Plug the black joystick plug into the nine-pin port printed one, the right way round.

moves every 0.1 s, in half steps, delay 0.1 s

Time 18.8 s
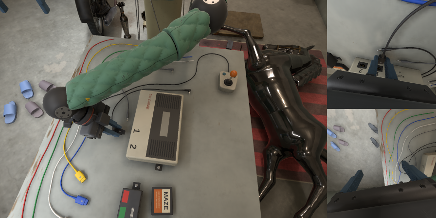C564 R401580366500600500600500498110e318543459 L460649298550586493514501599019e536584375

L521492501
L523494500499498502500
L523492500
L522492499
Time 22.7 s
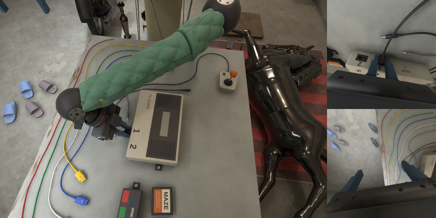C564 R401580366500600500600500498110e318543460 L469647297549587493513500599019e545583374

L501496503
R504496501 L501496503
L501490503
L499482504
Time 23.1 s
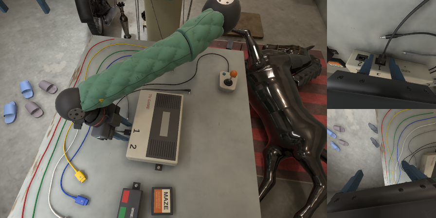C564 R401580366500600500600500498110e318543459 L469647297549587493512500599044e545583374

L494464504
L487448506
L477432505
L470422507e446462504
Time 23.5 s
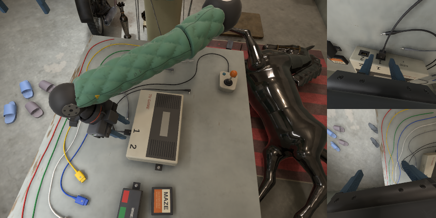C564 R401580366500600500600500498110e318543459 L467641297549587494512500599044e544580374

Re503504491 L468418508e444442508
Re503504491 L468424506e442444509
L477442505e448470510
L488464504e459490509
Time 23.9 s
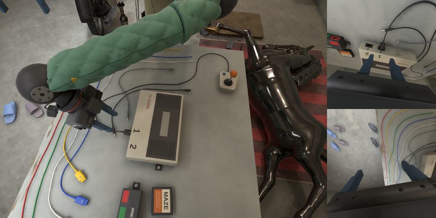C564 R401580366500600500600500498110e318543459 L460624298549587493512500599044e538568374

Re502500494 L497482503
hold
hold
hold
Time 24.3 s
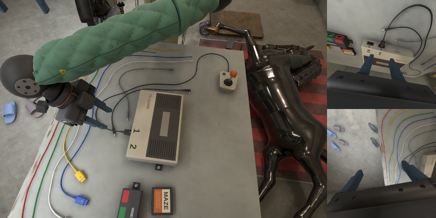C564 R401580366500600500600500498110e318542459 L458619298549587494512500599044e536564375

hold
L501496503
hold
hold
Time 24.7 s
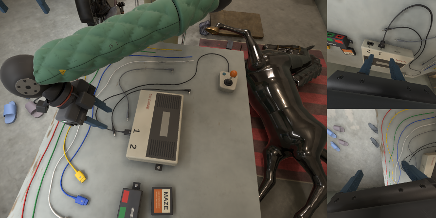C564 R401580366500600500600500498110e318542460 L458620299549587494512500599044e535564375

hold
hold
hold
hold
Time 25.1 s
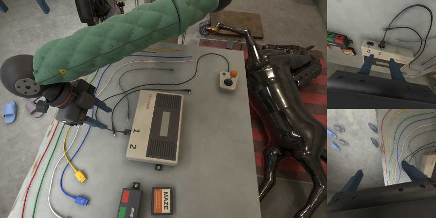C564 R401580366500600500600500498110e318542460 L458620299549587494512500599044e535564375

hold
hold
hold
hold
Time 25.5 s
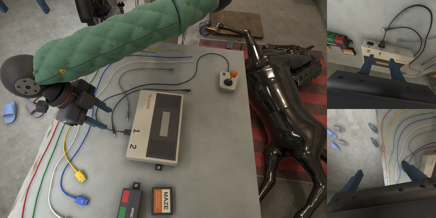C564 R401580366500600500600500498110e318542460 L458620299549587494512500599044e535564375

done
